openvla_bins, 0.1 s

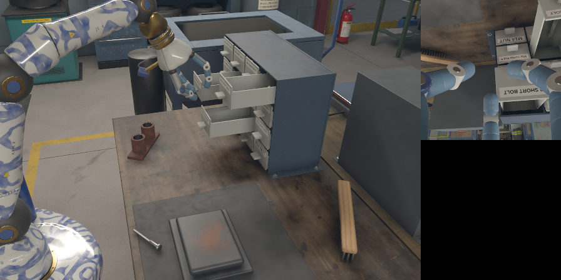R -37 -135 982, 49 68 55, 30 -72 62, 39, tips 0 -28 146, 24 14 147, -24 14 147. Camera 729, 0 -85 -53

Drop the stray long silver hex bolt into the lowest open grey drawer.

123 145 124 130 134 139 71 128 128 128 128 128 128 128 128 128
